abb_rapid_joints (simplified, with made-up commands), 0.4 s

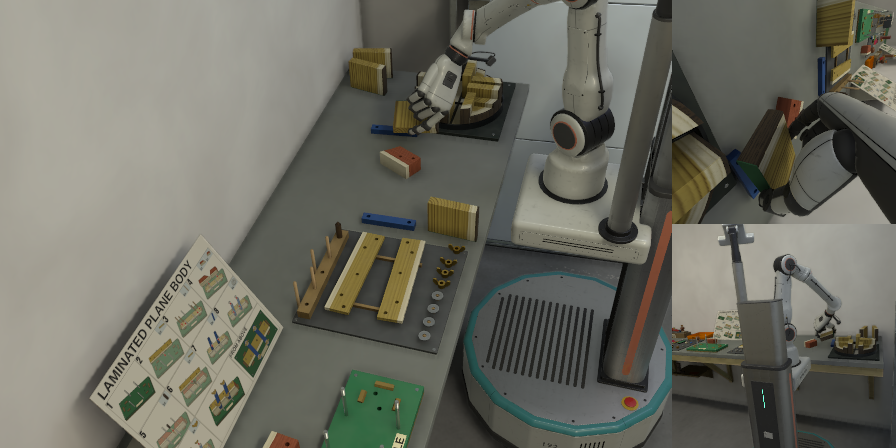R joints 36 2 129 34 65 152, 513 -140 959, 70 -12 -70, -16 93 -32, 60, tips 22 11 177, 21 122 178, 9 61 93, -14 58 83, -30 58 75. Torso joints 497. Base. Camera 46 1541 2164, 30 -67 -68, -94 -33 -9
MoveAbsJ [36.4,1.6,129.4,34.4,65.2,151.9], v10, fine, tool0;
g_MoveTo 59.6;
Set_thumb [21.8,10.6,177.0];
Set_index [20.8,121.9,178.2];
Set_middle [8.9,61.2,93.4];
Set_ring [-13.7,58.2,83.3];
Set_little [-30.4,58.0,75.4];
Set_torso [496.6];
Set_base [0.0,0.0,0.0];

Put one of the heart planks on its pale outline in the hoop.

MoveAbsJ [30.9,6.9,114.5,15.0,80.0,159.4], v200, fine, tool0;
g_MoveTo 45.5;
Set_thumb [21.7,32.1,175.7];
Set_index [22.2,99.9,177.0];
Set_middle [8.9,62.8,89.9];
Set_ring [-14.5,59.9,79.7];
Set_little [-30.5,59.1,72.5];
Set_base [0.0,-0.2,0.0];
